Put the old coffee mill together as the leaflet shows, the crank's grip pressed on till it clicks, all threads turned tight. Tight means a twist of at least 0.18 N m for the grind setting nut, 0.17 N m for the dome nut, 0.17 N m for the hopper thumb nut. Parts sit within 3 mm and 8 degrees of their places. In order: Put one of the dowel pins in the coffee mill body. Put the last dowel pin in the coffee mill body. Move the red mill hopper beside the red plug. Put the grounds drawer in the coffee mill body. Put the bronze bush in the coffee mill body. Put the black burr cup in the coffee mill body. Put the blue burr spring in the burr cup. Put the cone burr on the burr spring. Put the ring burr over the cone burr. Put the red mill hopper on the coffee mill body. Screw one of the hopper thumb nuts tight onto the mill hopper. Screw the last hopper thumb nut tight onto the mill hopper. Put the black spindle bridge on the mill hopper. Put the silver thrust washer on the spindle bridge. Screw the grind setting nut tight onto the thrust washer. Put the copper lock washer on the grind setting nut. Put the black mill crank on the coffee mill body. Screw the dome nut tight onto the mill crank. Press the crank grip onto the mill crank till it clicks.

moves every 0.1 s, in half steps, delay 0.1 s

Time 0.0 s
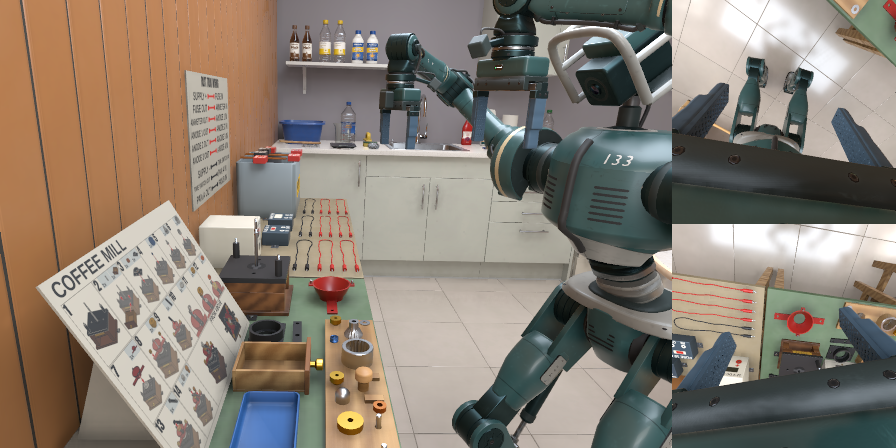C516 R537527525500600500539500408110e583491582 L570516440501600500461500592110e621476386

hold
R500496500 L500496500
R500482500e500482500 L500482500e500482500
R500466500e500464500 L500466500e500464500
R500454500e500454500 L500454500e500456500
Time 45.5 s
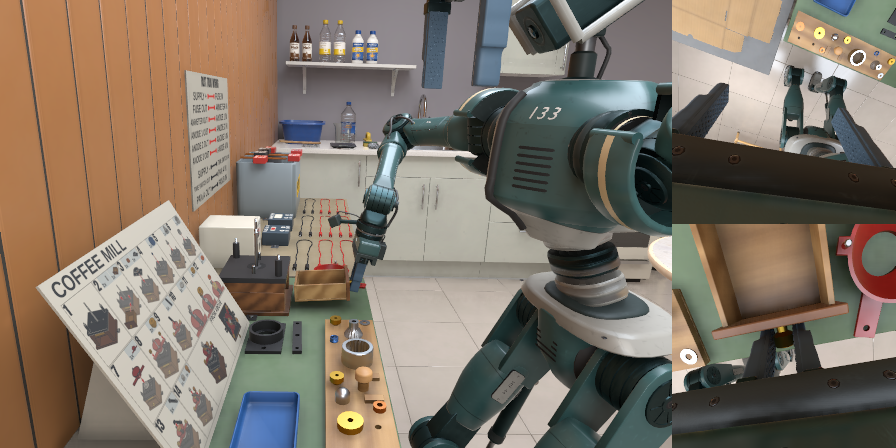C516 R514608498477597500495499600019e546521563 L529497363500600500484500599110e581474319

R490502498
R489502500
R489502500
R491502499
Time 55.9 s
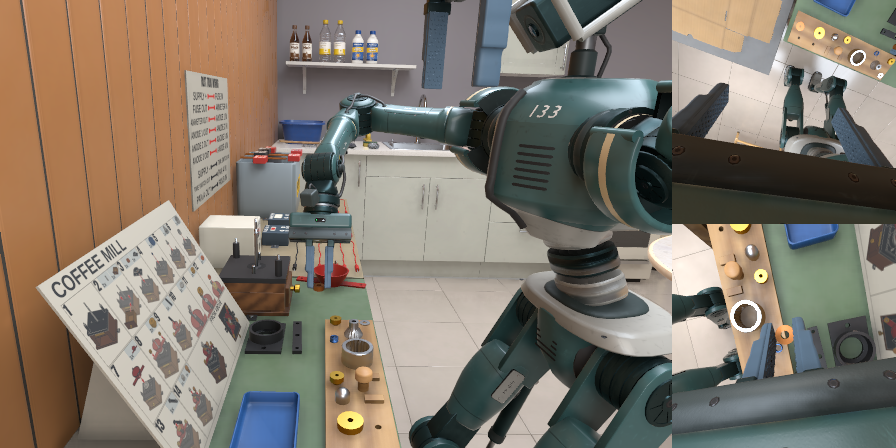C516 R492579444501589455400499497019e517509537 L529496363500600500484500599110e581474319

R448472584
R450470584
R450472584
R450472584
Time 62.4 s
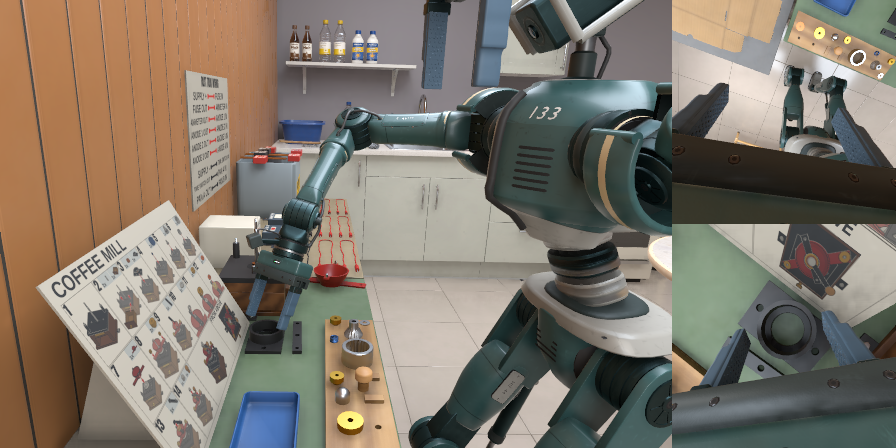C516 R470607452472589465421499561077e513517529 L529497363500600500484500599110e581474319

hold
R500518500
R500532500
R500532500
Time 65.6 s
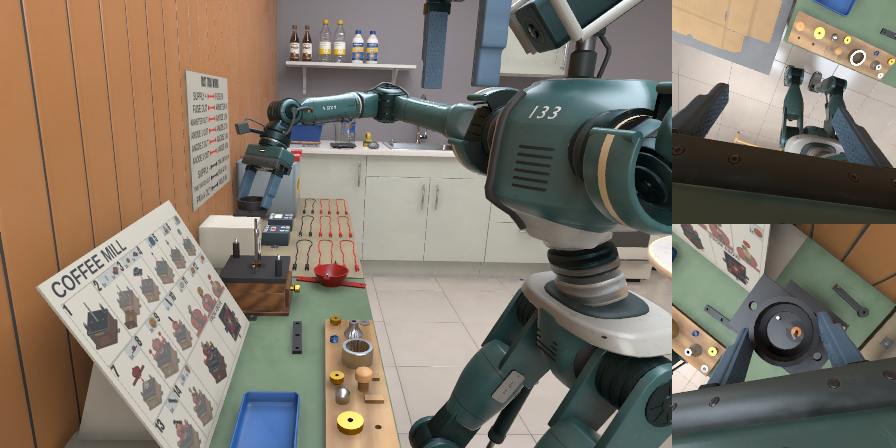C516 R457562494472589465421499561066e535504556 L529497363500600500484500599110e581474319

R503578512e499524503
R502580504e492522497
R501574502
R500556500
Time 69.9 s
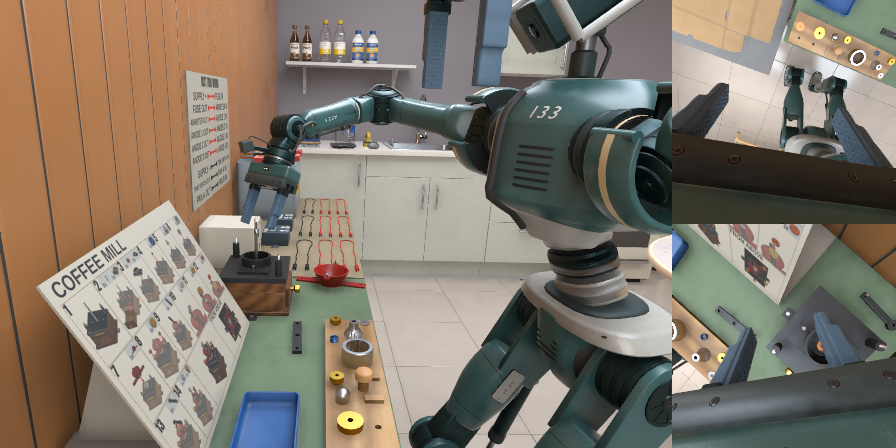C516 R463569475475589463416499555055e528504549 L529497363500600500484500599110e581474319

R536560416500490500494
R547562426500490500500
R561564438500490500493
R571562447500490500500
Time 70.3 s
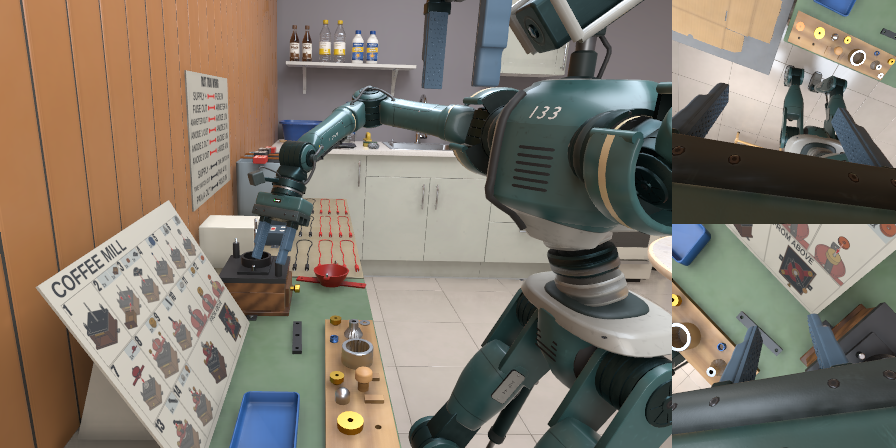C516 R475584457478590461412499547042e521506541 L529497363500600500484500599110e581474319

R576562453500490500494
R581562460498490501500
R583558465498490501495
R582558468500492500500e486536482
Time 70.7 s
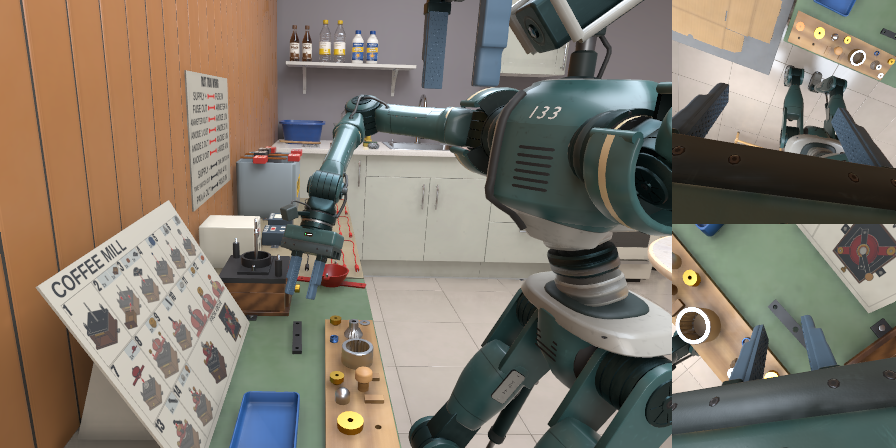C516 R493597449481589459409499541031e518512538 L529497363500600500484500599110e581474319

R573554472500492500500e487538479 Le498500501
R552546478
R528534488499498498500
R511518495
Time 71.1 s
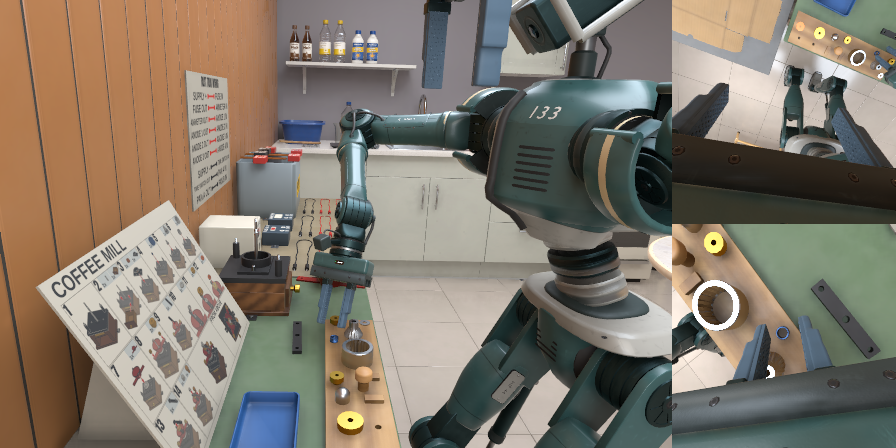C516 R503606445483589458407500538031e516520534 L529497363500600500484500599110e581474319

hold
hold
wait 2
R498514501501500502500
R498526501
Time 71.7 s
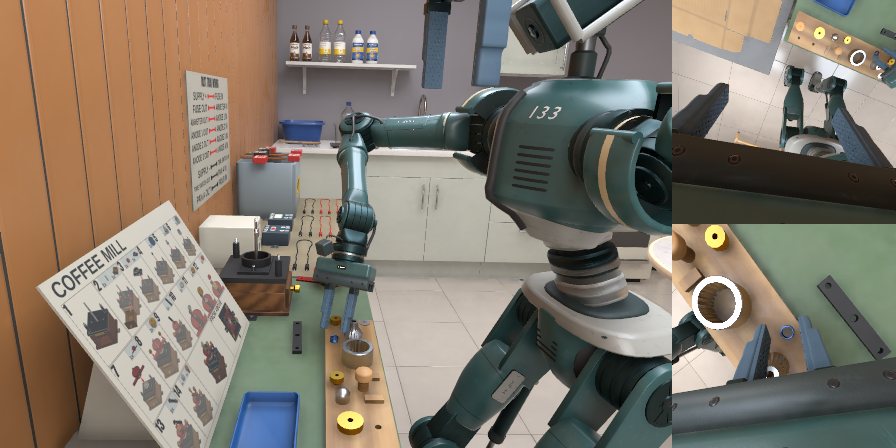C516 R503608445482589458407499538031e516521534 L529497363500600500484500599110e581474319

R501524502
R500516500
R500510500
hold
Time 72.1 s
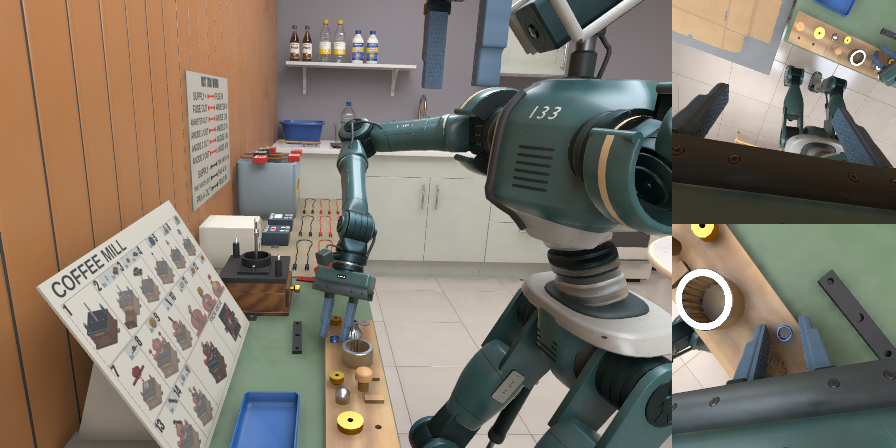C516 R503612445482589458407499538031e516524533 L529497363500600500484500599110e581474319

hold
R500500500500500500469
hold
hold
hold
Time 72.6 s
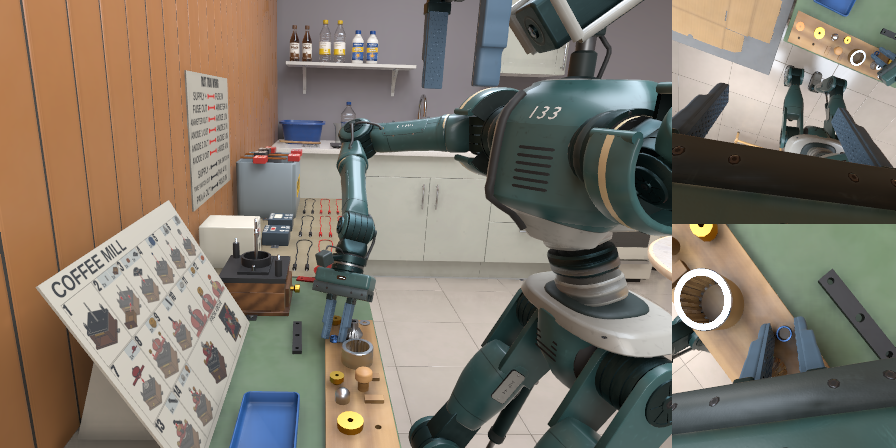C516 R503612445482589458407499538016e516524533 L529497363500600500484500599110e581474319

hold
hold
R498496501
R495480504
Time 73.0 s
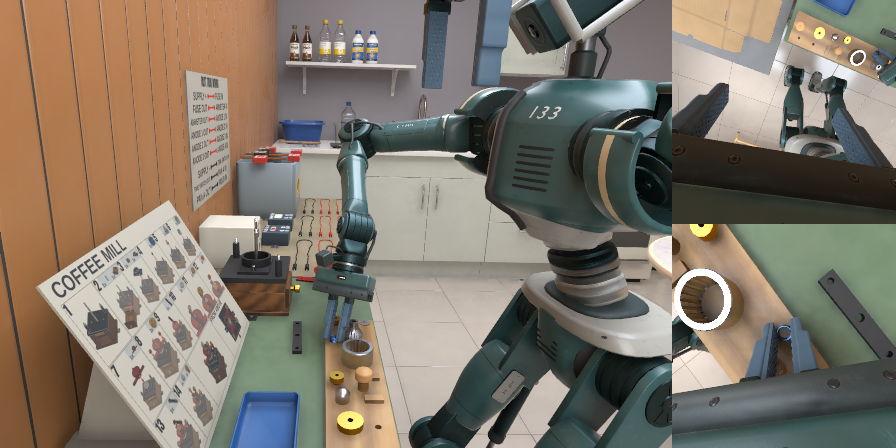C516 R503611445482589458407499538015e516524533 L529497363500600500484500599110e581474319

R492460512e503460512
R477444529e510444524
R463436546e526442541
R456436555e539466553
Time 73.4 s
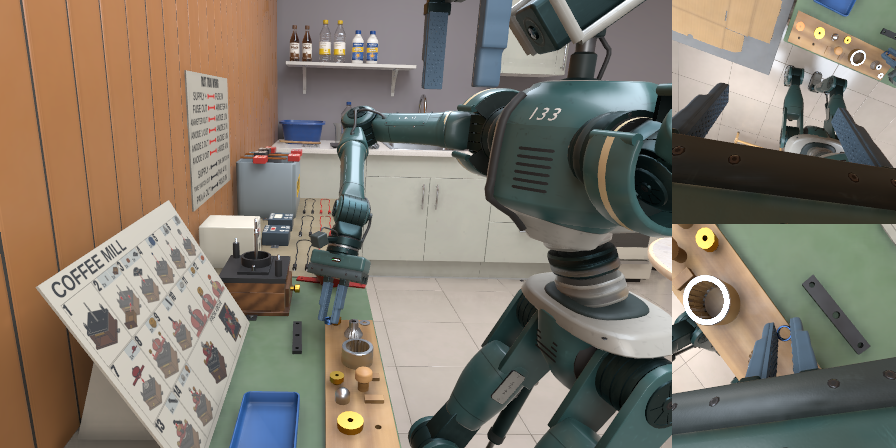C516 R498600451482589458407499538015e519514539 L529497363500600500484500599110e581474319

R452442561
R450444562
R448440563
R450444562
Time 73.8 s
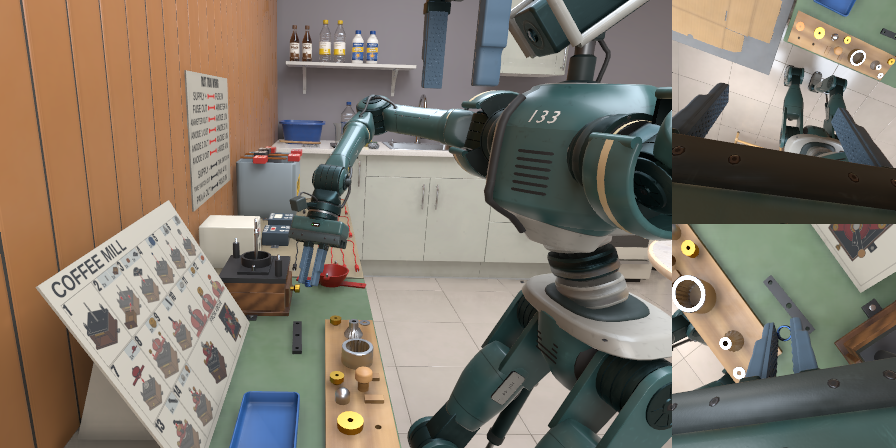C516 R485586466482589459407499538015e528509550 L529496363500600500484500599110e581475320

R448444563
R448446563e527486523
R448446563
R448444563
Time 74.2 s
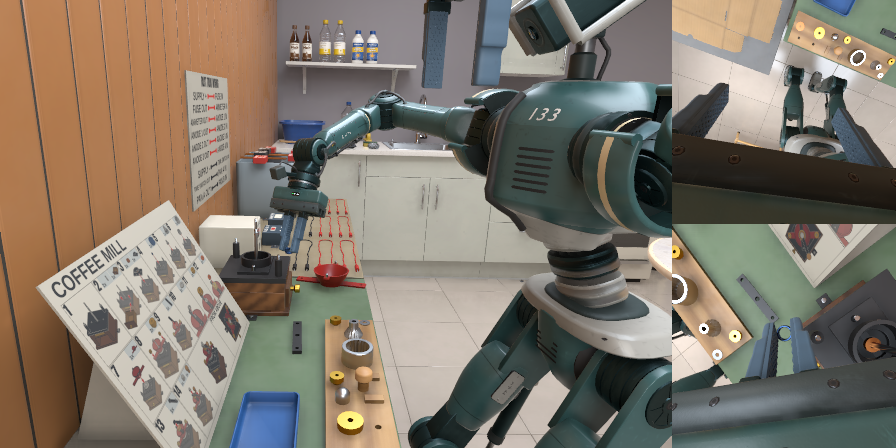C516 R475575478482589459407499538015e534506555 L529496363500600500484500599110e581474319

R450446562
R448446563
R450450562
R459464552
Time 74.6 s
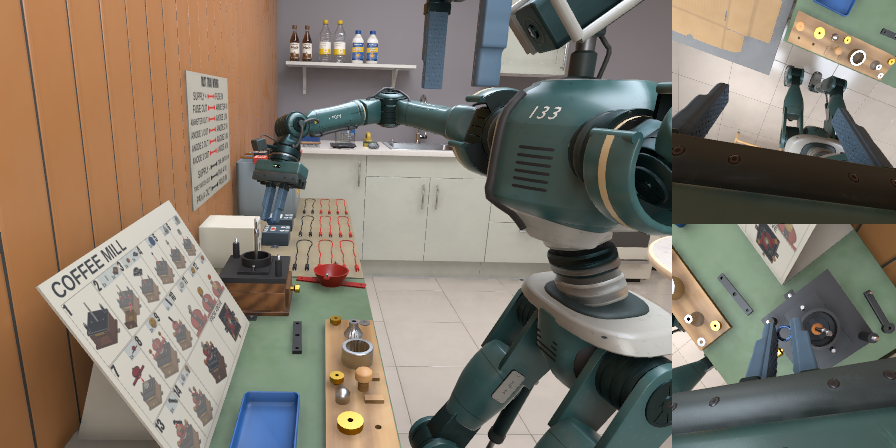C516 R464563492483589459407499538015e536505557 L529497363500600500484500599110e581474319

R466480542
R477498527
R488512514
R496510506
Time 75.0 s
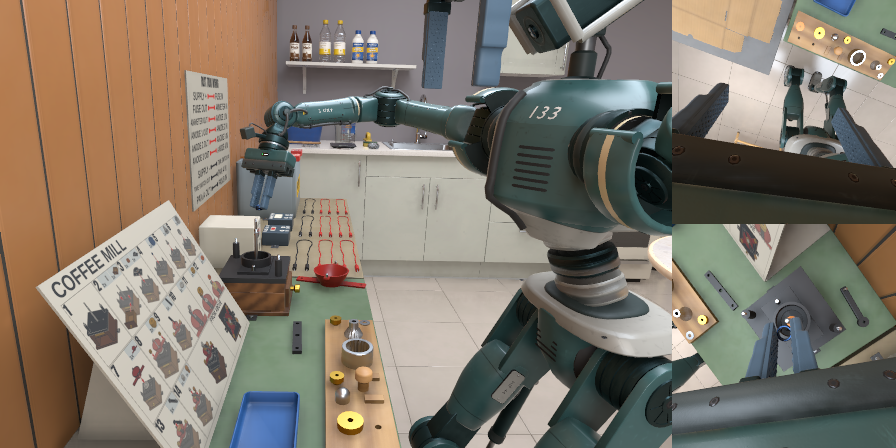C516 R459562499483590459407499538015e535506556 L529497363500600500484500599110e581474319

hold
hold
hold
R495508487496500502500
R493516477493500503500
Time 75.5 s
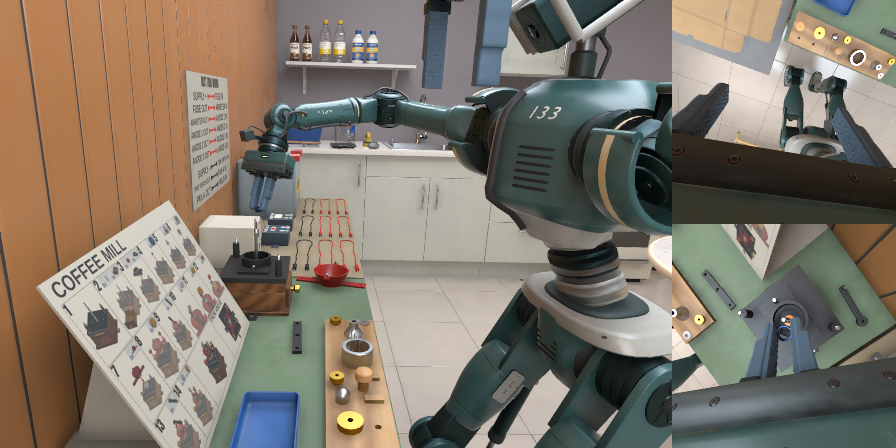C516 R459563499482589459407499538015e535506556 L529497363500600500484500599110e581474319

R494518481494500502500
R497518493
R499522498498500501500e497498497
R500530500e500502500
